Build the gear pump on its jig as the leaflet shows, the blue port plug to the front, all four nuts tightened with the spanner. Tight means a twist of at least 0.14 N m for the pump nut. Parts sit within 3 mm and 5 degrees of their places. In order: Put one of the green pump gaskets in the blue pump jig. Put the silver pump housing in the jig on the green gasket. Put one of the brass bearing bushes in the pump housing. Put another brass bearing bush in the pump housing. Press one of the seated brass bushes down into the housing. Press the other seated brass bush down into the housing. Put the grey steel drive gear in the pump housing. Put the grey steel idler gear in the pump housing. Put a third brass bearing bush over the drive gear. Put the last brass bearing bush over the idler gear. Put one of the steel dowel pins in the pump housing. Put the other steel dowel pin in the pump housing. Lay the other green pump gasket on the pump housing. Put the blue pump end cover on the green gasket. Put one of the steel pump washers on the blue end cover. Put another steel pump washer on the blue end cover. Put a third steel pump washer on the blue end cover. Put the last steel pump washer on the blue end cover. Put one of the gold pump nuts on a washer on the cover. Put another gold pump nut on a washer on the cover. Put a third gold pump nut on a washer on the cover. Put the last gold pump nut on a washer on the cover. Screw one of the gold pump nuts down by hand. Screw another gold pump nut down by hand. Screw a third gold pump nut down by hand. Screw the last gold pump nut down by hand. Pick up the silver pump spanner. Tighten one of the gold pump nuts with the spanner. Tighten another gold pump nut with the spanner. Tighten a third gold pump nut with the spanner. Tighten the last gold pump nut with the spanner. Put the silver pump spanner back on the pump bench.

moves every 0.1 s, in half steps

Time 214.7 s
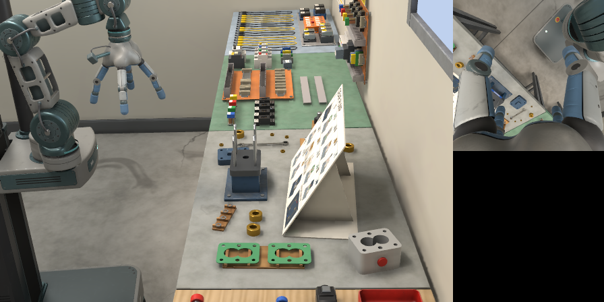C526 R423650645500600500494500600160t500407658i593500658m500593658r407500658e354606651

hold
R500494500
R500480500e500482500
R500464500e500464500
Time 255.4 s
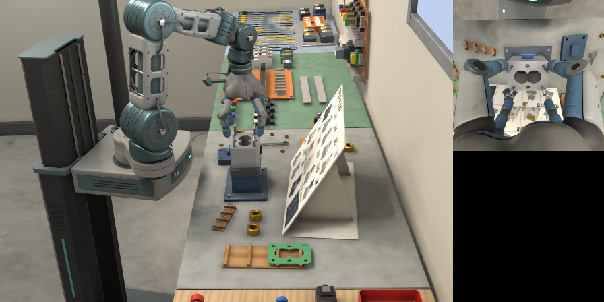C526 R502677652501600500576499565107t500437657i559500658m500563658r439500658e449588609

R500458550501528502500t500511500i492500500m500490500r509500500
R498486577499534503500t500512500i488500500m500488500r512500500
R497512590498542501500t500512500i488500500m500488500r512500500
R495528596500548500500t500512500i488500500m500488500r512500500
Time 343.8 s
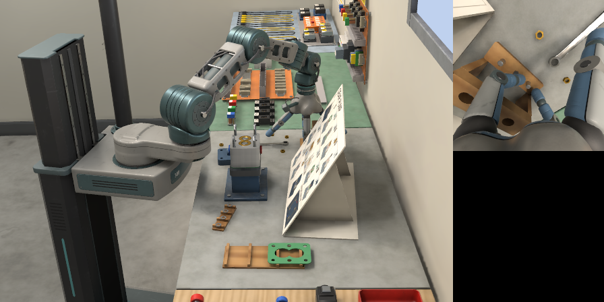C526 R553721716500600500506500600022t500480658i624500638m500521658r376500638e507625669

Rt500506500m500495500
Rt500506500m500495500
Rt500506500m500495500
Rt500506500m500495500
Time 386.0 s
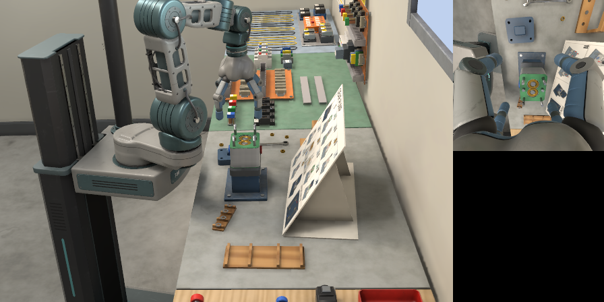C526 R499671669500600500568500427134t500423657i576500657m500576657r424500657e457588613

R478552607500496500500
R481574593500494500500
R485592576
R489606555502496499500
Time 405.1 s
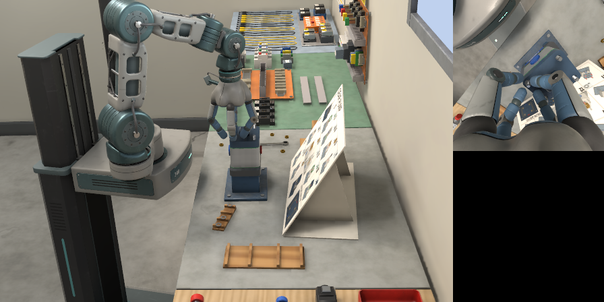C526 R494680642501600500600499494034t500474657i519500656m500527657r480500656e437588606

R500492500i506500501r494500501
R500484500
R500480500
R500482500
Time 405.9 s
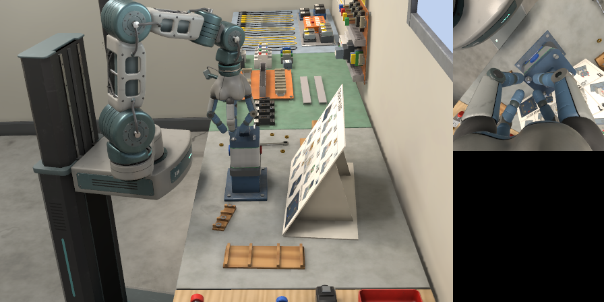C526 R494676642501600500600499494032t500474657i525500657m500525657r475500657e436588605

R499484494500498500500t500502499i496500499m500496499r504500499
R498474486500496500500t500507497i489500495m500489495r511500495
R491486465500492500500t500503499i496500498m500496498r504500498
R485510444500490500500t500506498i491500496m500491496r509500496
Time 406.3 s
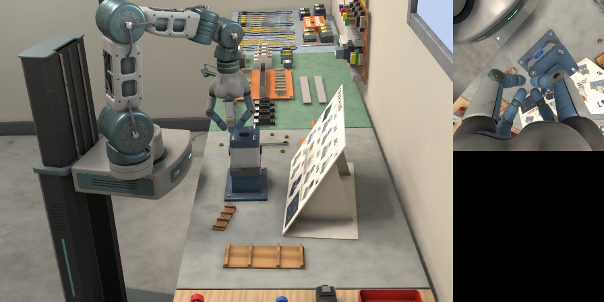C526 R493673636501600500600499498020t500479656i518500654m500518654r482500654e433588603

R480542424500486500500t500496502i506500503m500506503r494500503
R480568413500482500500t500501500i499500500m500499500r501500500
R480584413498480501500t500496502i507500503m500507503r493500503
R479590415498478501500m500504502r496500502
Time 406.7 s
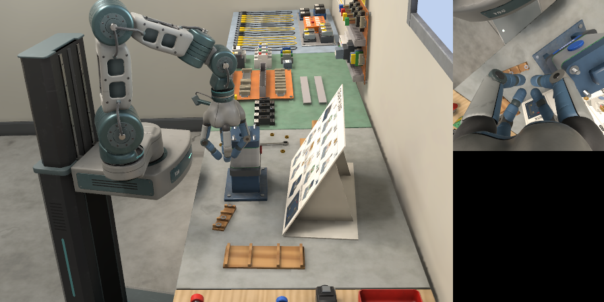C526 R489688618500600500599500512024t500478657i520500656m500521656r480500656e428588602

R481594421500478500500
R482596427500480500500i502500501
R486588441498482501500
R490576456497486499500e543518499
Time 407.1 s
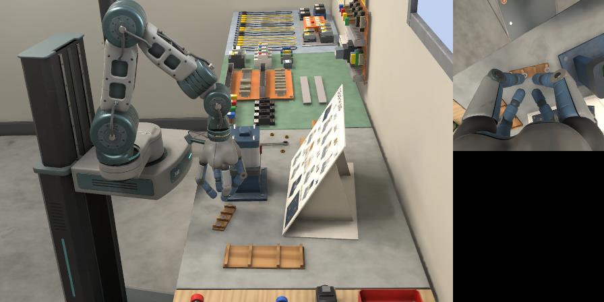C526 R485708604499600501596501526028t500476657i523500657m500523657r477500657e435589602

R493558473499492498500e532518499
R494538487499496498500
R500518496
R502506499
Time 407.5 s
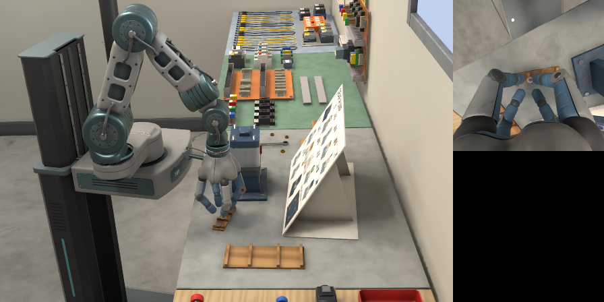C526 R485715601500600500596500529028t500476657i523500657m500523657r477500657e441592602

hold
hold
R503516503500496500500
R507530506500492500500
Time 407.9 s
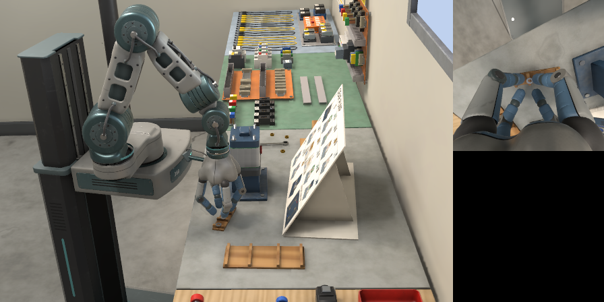C526 R485717602500600500595500531028t500476657i523500657m500523657r477500657e442592602

R506534504
R503528501
R498516501
hold
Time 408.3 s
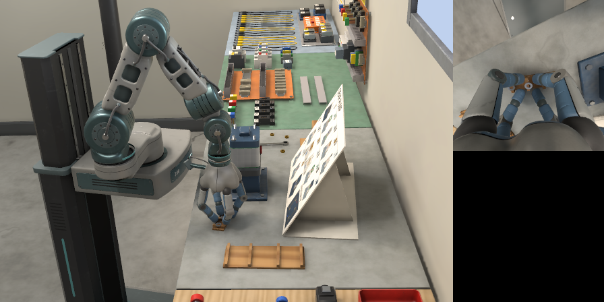C526 R485722602500600500595500532028t500476657i523500657m500523657r477500657e448595602

hold
hold
Rt500493500i490500498m500508500r511500498
Ri483500492r517500492
Ri483500492m500506500r517500492
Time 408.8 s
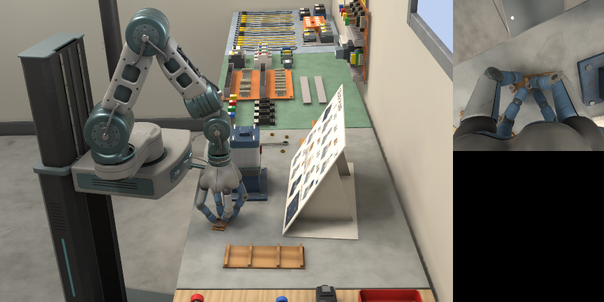C526 R485722602500600500595500532040t500470657i513500653m500529657r488500653e448595602

Ri484500490r516500490
Ri485500490r515500490
Ri485500489r515500489
hold
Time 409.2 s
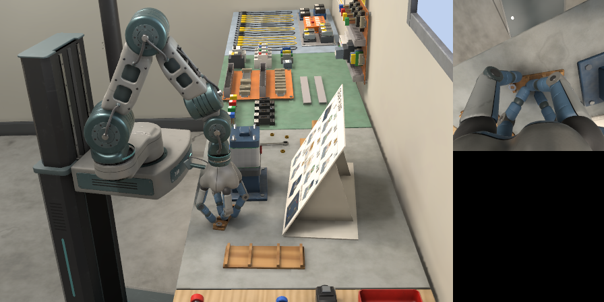C526 R485722602500600500595500532042t500469657i509500651m500530657r491500652e448595602

hold
hold
R500480500i485500490
R503458503500502500500
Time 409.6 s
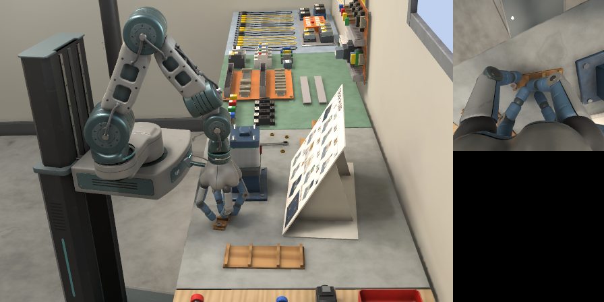C526 R485719602500600500595500532042t500469657i509500651m500530657r491500652e447594602

R509432516500508500500
R519414529500512500500
R529404546500516500500
R537402560501520502500
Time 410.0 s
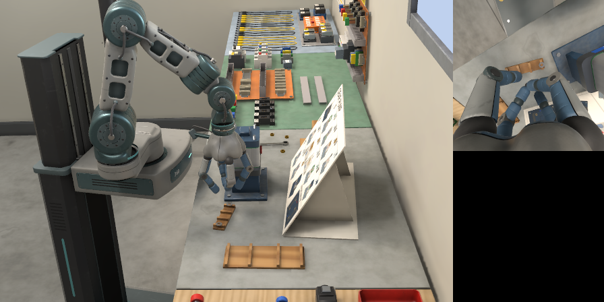C526 R490700610501600500597499522042t500469657i509500651m500530657r491500651e436589603

R543404571501522502500
R546408576501524502500
R547416580501524502500
R551422583500522500500
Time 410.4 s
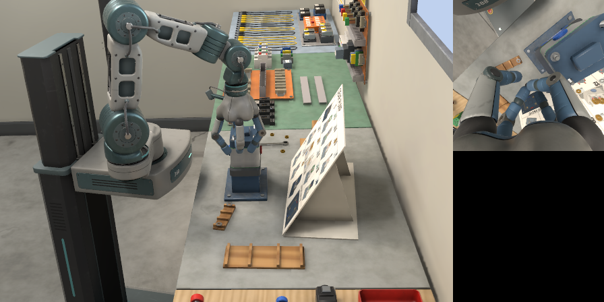C526 R499681626500600500600500505042t500469657i509500651m500530657r491500651e436588604

R549436579500518500500
R542454573501514502500e547508523
R533482558501512502500
R523504538500508500500
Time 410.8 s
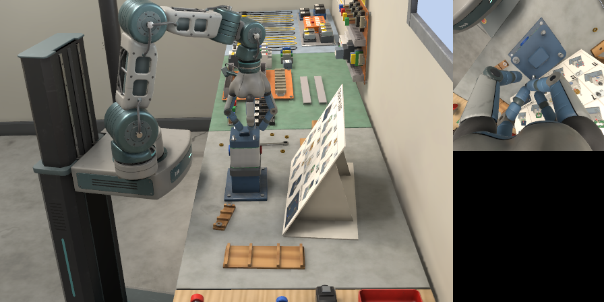C526 R507674640499600500600501495042t500469657i509500651m500530657r491500651e445589608

R513522520
R505528507
R500520500
hold
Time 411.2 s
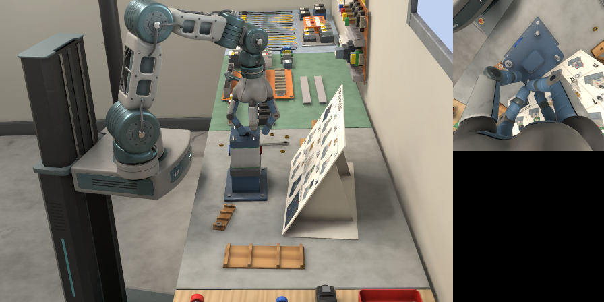C526 R509678641500600500600500495042t500469657i509500651m500530657r491500651e448590609

hold
hold
R500502500
R500506500
R500510500
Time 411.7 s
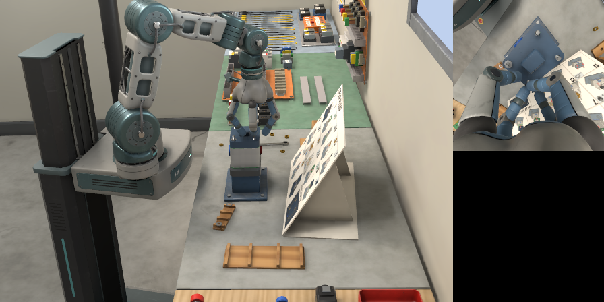C526 R509679641500600500600500495042t500469657i509500651m500530657r491500651e448590610

R500512500
R500508500
hold
hold
Rt500505500i512500506m500495500r489500506
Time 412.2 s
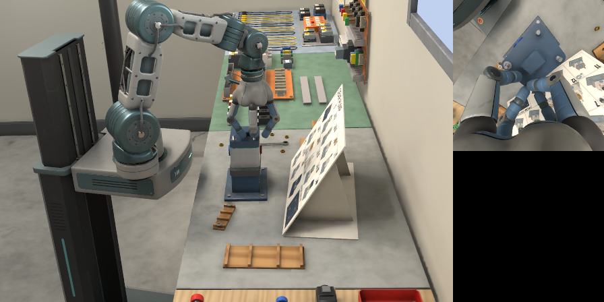C526 R509680641500600500600500495042t500469657i509500651m500530657r491500651e449590610

hold
Rt500500499i511500506m500499500r490500506
Rt500501500i511500503m500498500r489500503
R500496500r492500501
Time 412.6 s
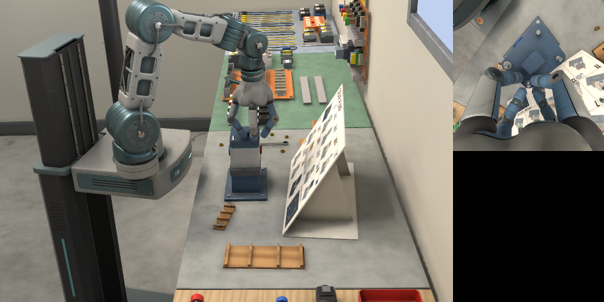C526 R509680641500600500600500495036t500472657i520500657m500527657r480500657e449590610

R500488500
R500482500t500501500
R500480500
R500484500
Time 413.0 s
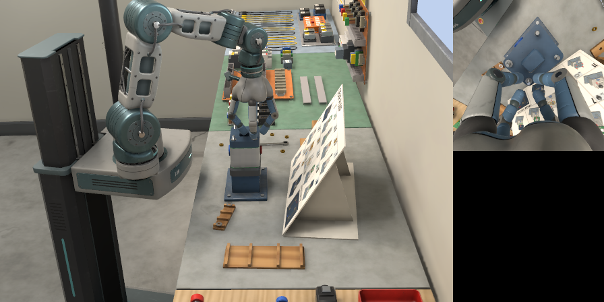C526 R509677641500600500600500495032t500474657i525500657m500525657r475500658e448590609

R500492500
hold
hold
R496492491500498500500i499500500m500499500r501500500
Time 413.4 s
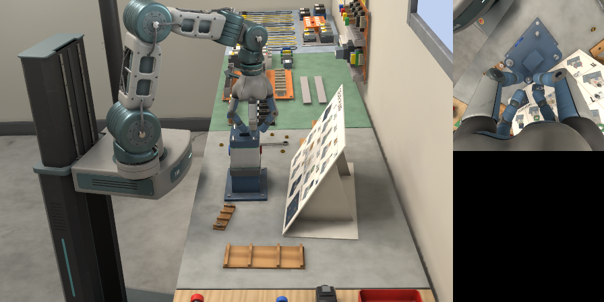C526 R509676641500600500600500495032t500474657i525500657m500525657r475500658e448589609

R489486481500496500500t500504498i493500497m500493497r508500497
R476498460500494500500t500502500i498500500m500498500r502500500
R466518441500490500500t500505498i492500497m500492497r508500497
R460538426500486500500t500509496i486500493m500486493r514500493
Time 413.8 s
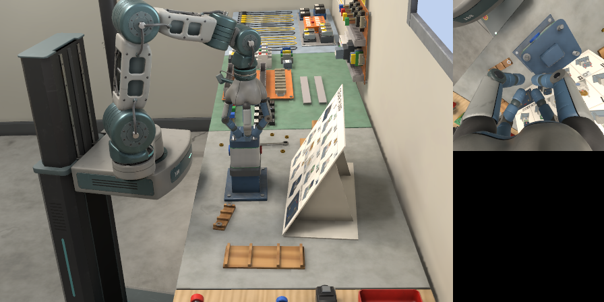C526 R503677631500600500600500501022t500478656i519500655m500519655r481500656e441588606

R454552418500484500500t500501500i498500499m500498499r502500499
R453560416500482500500t500496502i507500503m500507503r493500503
R454562418500480500500t500494503m500510505
R455566421498480501500
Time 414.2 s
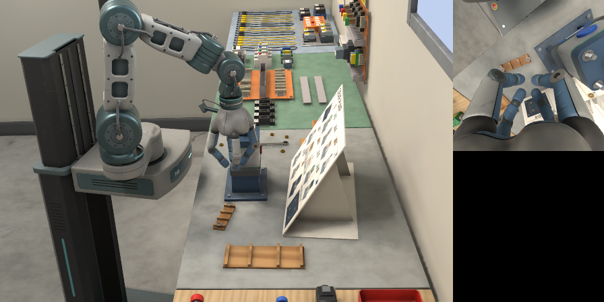C526 R493690613500600501599500515026t500477657i522500656m500522657r478500657e433588603

R456570423498480501500
R460572426500482500500
R463572433499484498500
R468566446499486498500e518516492
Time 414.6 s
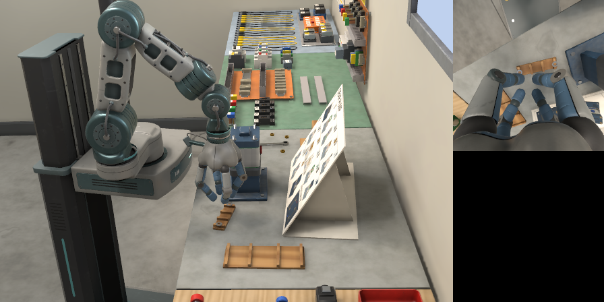C526 R485706598500600501596500528028t500476657i523500657m500523657r477500657e434589601

R476556460498490501500
R485542476498494501500
R494530487499496498500
R498516496499498498500
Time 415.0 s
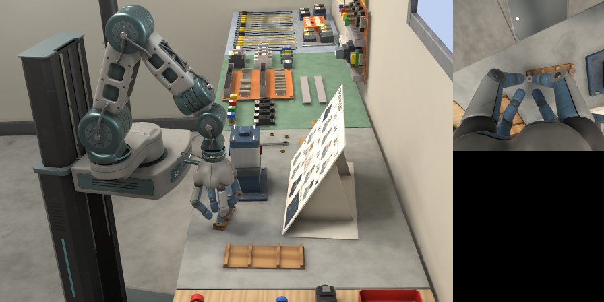C526 R482715593500600500595500532028t500476657i523500657m500523657r477500657e438592599

hold
hold
hold
R503516503500502500500
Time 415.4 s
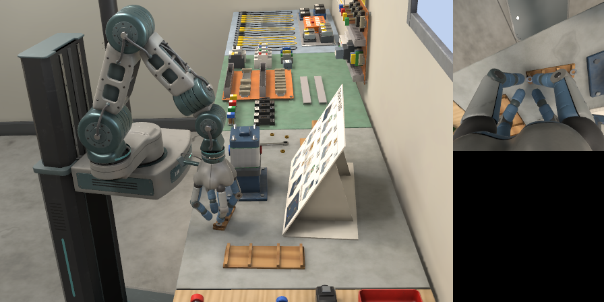C526 R482715593500600500595500532028t500476657i523500657m500523657r477500657e439592599

R504530505
R504532505
R501526502
R498516501
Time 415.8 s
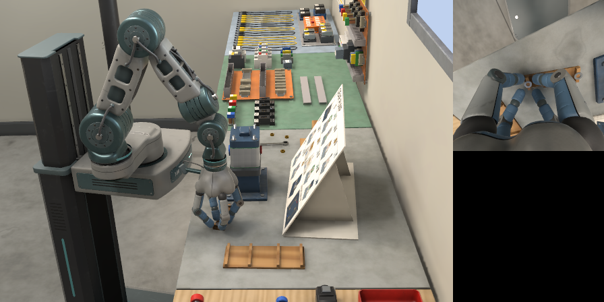C526 R483721594500600500595500531028t500476657i523500657m500523657r477500657e445594599

hold
hold
R500500500
Rt500493500i492500500m500507500r508500500
Ri483500492r517500492
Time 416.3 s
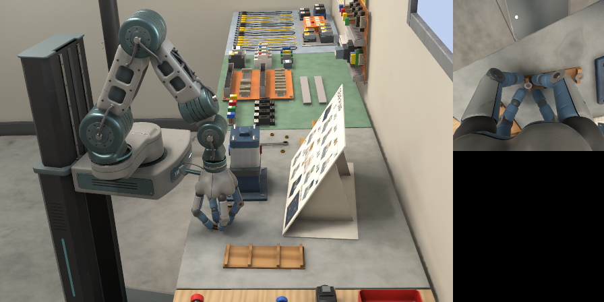C526 R483722594500600500595500531034t500473657i520500657m500526657r481500657e446595599

Ri483500492m500506500r517500492
Ri484500491r516500491
Ri485500490r515500490
Ri485500489r515500489
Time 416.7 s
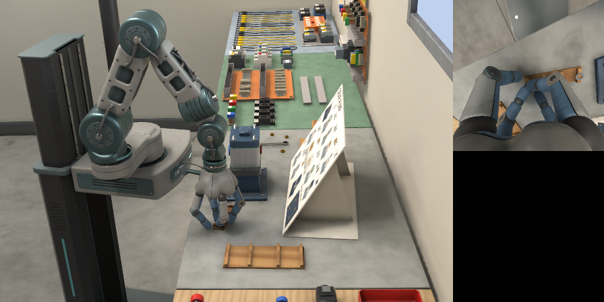C526 R483722594500600500595500531042t500469657i509500651m500530657r491500652e446595599

hold
hold
Ri485500490
hold
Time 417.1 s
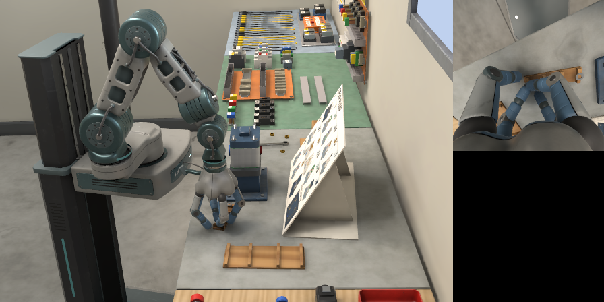C526 R483722594500600500595500531042t500469657i509500651m500530657r491500652e446595599

hold
R500482500
R501462502500502500500
R503438512500506500500
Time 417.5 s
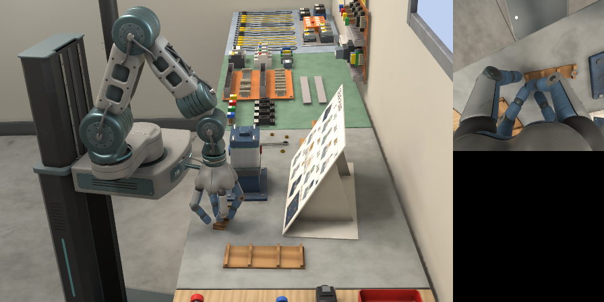C526 R483716594500600500595500530042t500469657i509500651m500530657r491500652e442593599

R506420528501508502500
R510408548501510502500
R512406564500512500500
R516412578500514500500e455494513
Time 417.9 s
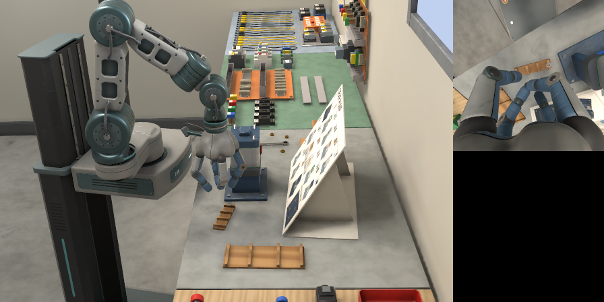C526 R485697605501600500597499522042t500469657i509500651m500530657r491500652e428588602

R519418585501516502500
R518424592501516502500
R522430597501516502500
R522436602500516500500
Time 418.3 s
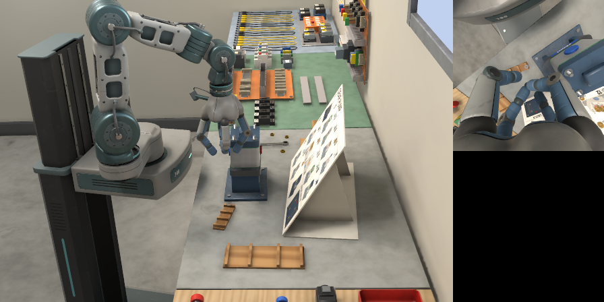C526 R489681625500600500599500510042t500469657i509500651m500530657r491500651e426587603

R521442604500516500500
R520450609503514501500e554500505
R523458610503514501500e566502513
R523474605500512500500e568502527
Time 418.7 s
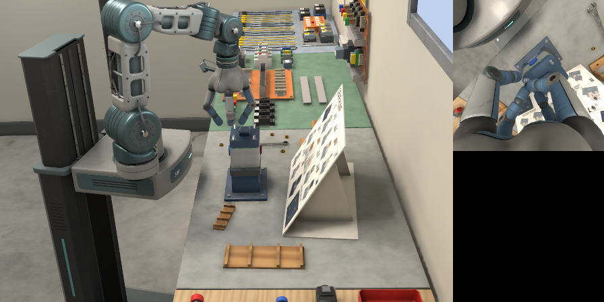C526 R494671648500600500600500499042t500469657i509500651m500530657r491500651e436588604

R517490595500510500500e564502533
R512516569502508499500e550502531
R509536542
R503540518502502499500
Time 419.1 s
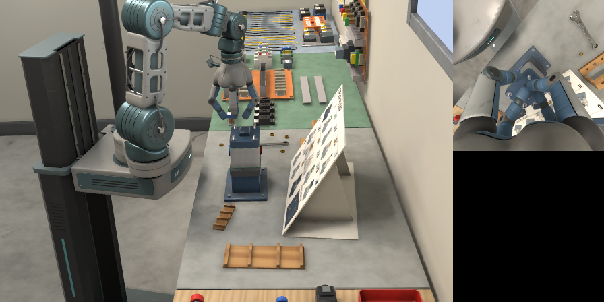C526 R496675661500600499600500494042t500469657i509500651m500530657r491500651e448588611

R501532506
R500518500
hold
hold
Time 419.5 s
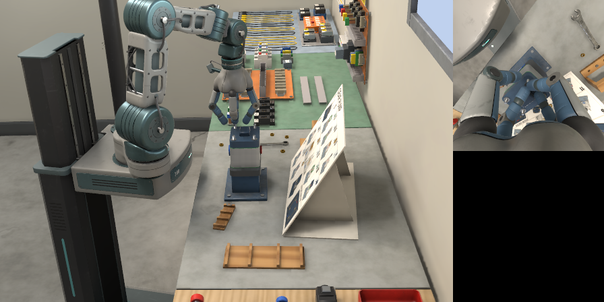C526 R496678661500600500600500494042t500469657i509500651m500530657r491500651e449589612

hold
R500506500
R500510500
R498512501
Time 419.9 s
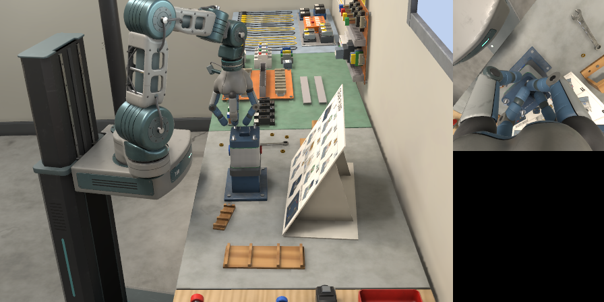C526 R496679661500600500600500494042t500469657i509500651m500530657r491500651e449589613

R498510501
hold
hold
Rt500501501i495500498m500498500r504500498
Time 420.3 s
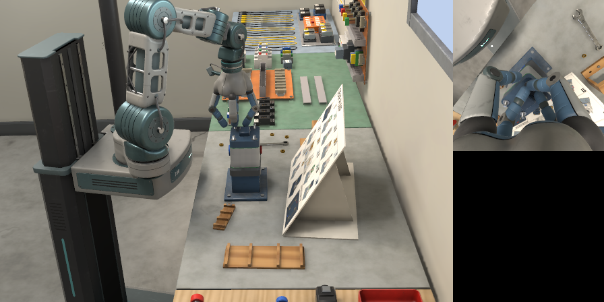C526 R496680661500600500600500494042t500469657i509500651m500530657r491500651e449589613

Rt500504500i512500506m500495500r489500506
Rt500505500
R500500500t500502500i513500505m500498500r486500505
R500498500t500502500i510500502m500499500r489500502
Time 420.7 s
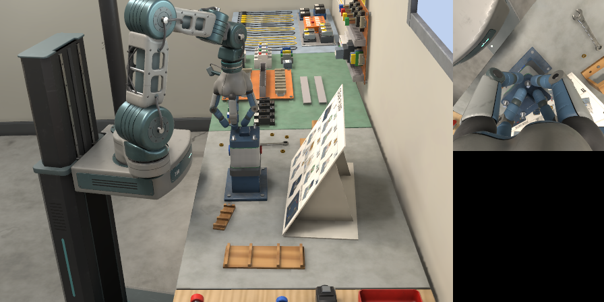C526 R495680661500600500600500494034t500473657i520500657m500526657r480500657e449589613

R500490500r493500501
R500482500
R502480499
R500484500
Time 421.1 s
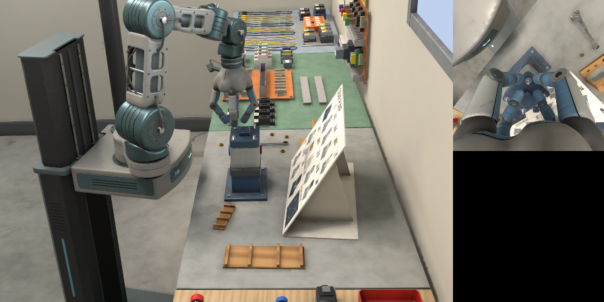C526 R496677661500600500600500494032t500475657i525500657m500526657r475500657e448588612

R500490500
R500494500
hold
hold
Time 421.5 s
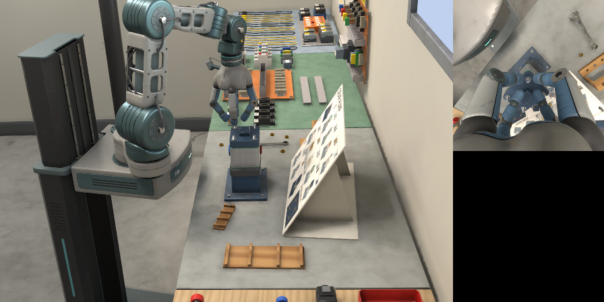C526 R496676661500600500600500494032t500475657i525500657m500526657r475500657e448588612

R498494486500498500500t500502500i498500500m500498500r502500500
R495486467500496500500t500503499i495500498m500494498r506500498
R492478440500494500500t500501500i499500500m500499500r501500500
R489476418501490502500t500505498i492500497m500492497r508500497
